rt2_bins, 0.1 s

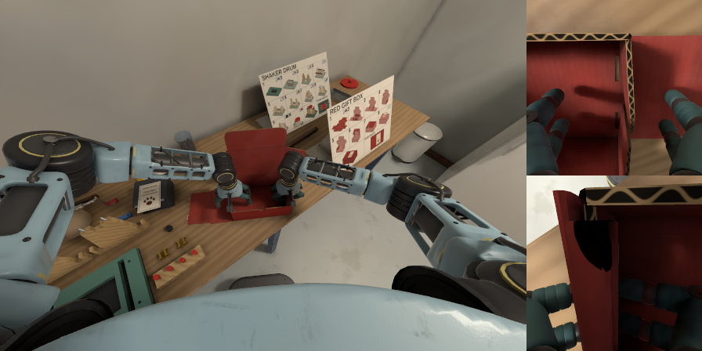R 438 -127 6, 1 -4 -100, -3 100 -4, 4, tips 19 -12 106, 19 9 103, -19 9 103, -19 -11 103. L 432 81 37, 6 -1 -100, -2 100 -1, 104, tips 18 60 131, 19 -60 131, -19 -60 131, -19 59 131. Base. Head -5 56. Camera 118 -4 652, 56 -5 -83, -9 -100 0

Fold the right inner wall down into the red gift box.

0 128 128 128 128 128 128 255 128 128 128 128 128 128 128 128 128 128 128 128 128 131 142 128 128 128 17 128 128 128 128 128 128 128 128 128 128 128 128 128 128 128 128 128
